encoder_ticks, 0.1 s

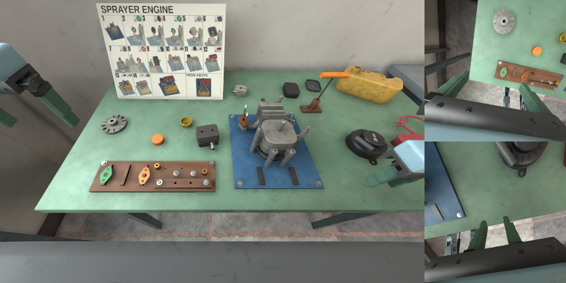R joints 133 88 -92 137 97 -96 50, 339 -370 72, 0 0 -100, 0 -100 0, 35. L joints 151 67 -94 119 -69 103 -125, 413 320 185, 0 0 -100, 0 -100 0, 110. Torso joints 327. Base. Head 0 54. Camera 213 0 397, 58 0 -81, 0 -100 0
3562,3049,1005,3610,3151,959,2615,35,3762,2807,977,3407,1259,3223,623,110,327,0,0,2048,2048,2668

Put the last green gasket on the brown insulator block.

3580,3032,1034,3597,3186,929,2623,35,3738,2814,971,3438,1241,3197,640,110,327,0,0,2048,2048,2668
